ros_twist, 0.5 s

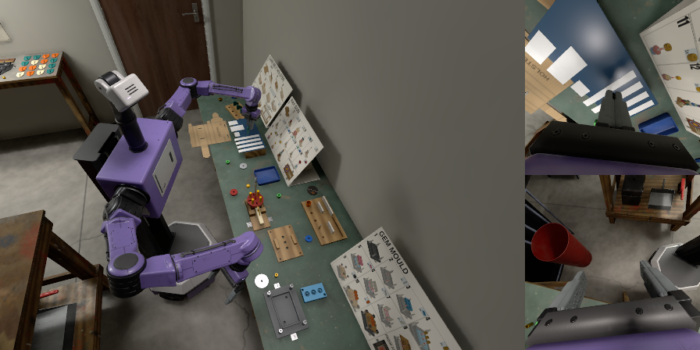R 433 -407 205, -40 -40 -83, -70 72 0, 94. L 409 507 128, -3 -9 -100, 92 -39 1, 4. Base. Camera 567 -677 1171, -4 63 -78, 99 11 4

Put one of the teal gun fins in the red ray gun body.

right_twist: {linear: {x: 0.000, y: 0.000, z: 0.000}, angular: {x: 0.00, y: 0.00, z: 0.00}}
right_gripper: {position: 0.094}
left_twist: {linear: {x: 0.052, y: -0.235, z: 0.018}, angular: {x: 0.00, y: 0.01, z: 0.47}}
left_gripper: {position: 0.000}
cmd_vel: {linear: {x: 0.000, y: 0.000}, angular: {z: 0.000}}
